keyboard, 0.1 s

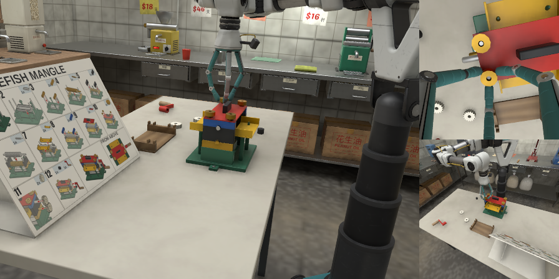R 61 259 1108, 0 100 0, -84 0 -54, 26, tips 0 -20 200, 16 9 200, -17 10 200. Base. Camera 413, 2 34 94, 100 -6 0

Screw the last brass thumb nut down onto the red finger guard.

> e5 x16 thumb 0 6 -1 index -7 -4 -2 middle 7 -3 -2
